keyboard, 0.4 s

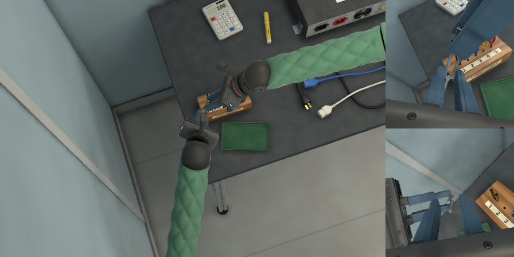R -74 1547 617, -70 71 -8, 20 30 93, 28. L -103 1593 594, 5 58 81, 88 36 -31, 14. Camera 1757, -8 94 33, 100 8 0

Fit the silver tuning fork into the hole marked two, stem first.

R> x28 L> x14
